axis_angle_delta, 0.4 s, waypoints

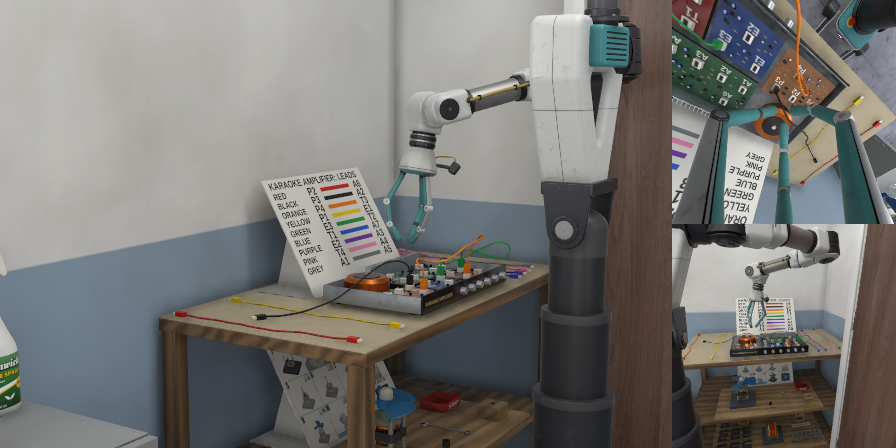R 495 -264 987, 8 17 -98, -12 98 16, 23, tips 0 -18 199, 15 8 199, -15 9 199. Base. Camera -606 1649 1345, 55 -82 -15, -83 -56 0

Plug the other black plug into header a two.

position: 3.2 7.7 3.0; rotation: -0.12 -0.15 0.98 34.2; gripper: 2.5; thumb: 0.0 -0.1 0.1; index: 0.2 0.1 0.1; middle: -0.1 0.1 0.1
base: 0.0 0.0 0.0
